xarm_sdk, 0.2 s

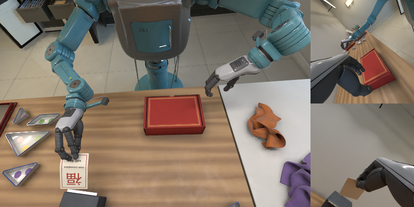R 766 -218 189, 84 11 -53, 54 -7 84, 0, tips 14 39 125, 21 48 125, 4 54 125. L 558 229 188, 2 -8 -100, -21 97 -8, 45, tips 15 -17 124, 21 -77 125, 4 -77 125. Base. Camera 885 45 633, -53 -6 -84, 0 100 -7
right.set_servo_cartesian([766.1, -218.2, 189.0, 122.6, -6.6, 93.1])
right.set_gripper_position(0)
right.move_thumb(14.3, 39.2, 124.6)
right.move_index(20.8, 48.0, 124.7)
right.move_middle(3.6, 53.7, 125.3)
left.set_servo_cartesian([557.9, 229.5, 187.7, -175.2, 0.1, -168.1])
left.set_gripper_position(399)
left.move_thumb(14.7, -16.9, 124.5)
left.move_index(20.9, -77.2, 125.0)
left.move_middle(3.7, -76.7, 125.4)
base.move(0.0, 0.0, 0.0)

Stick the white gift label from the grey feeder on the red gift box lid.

right.set_servo_cartesian([766.2, -218.4, 189.2, 122.5, -6.6, 93.1])
right.move_thumb(17.4, 54.9, 119.7)
right.move_index(20.3, 43.5, 122.2)
right.move_middle(3.9, 49.9, 123.8)
left.set_servo_cartesian([557.9, 229.5, 187.8, -175.2, 0.1, -168.1])
left.set_gripper_position(402)
left.move_thumb(14.8, -16.6, 124.5)
left.move_index(20.9, -76.8, 125.0)
left.move_middle(3.7, -76.2, 125.4)
base.move(0.1, -0.1, 0.0)
